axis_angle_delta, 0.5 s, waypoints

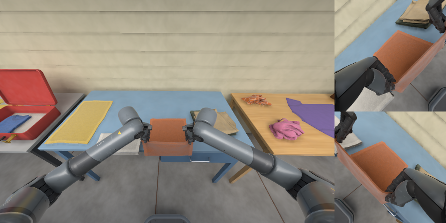R 478 -121 963, -32 1 -95, 93 19 -31, 0, tips 14 36 124, 24 50 125, 6 52 126, -13 47 121. L 486 117 965, -31 0 -95, -93 22 30, 0, tips 15 -37 124, 24 -49 124, 6 -50 125, -13 -48 121. Base. Head 0 43. Camera 133 0 1509, 73 0 -68, 0 -100 0

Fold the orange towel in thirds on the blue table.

right position: 4.0 0.0 -4.0; rotation: -0.21 0.98 0.01 5.7; thumb: 0.6 3.2 -1.5; index: -0.2 -1.9 -0.9; middle: 0.0 -1.1 -0.6; ring: 0.0 0.1 0.0
left position: 4.0 0.0 -4.0; rotation: 0.22 0.97 0.04 5.4; thumb: 0.6 -3.1 -1.4; index: -0.2 1.8 -0.8; middle: 0.0 1.0 -0.5; ring: 0.0 0.0 0.0
base: 0.0 0.0 0.0
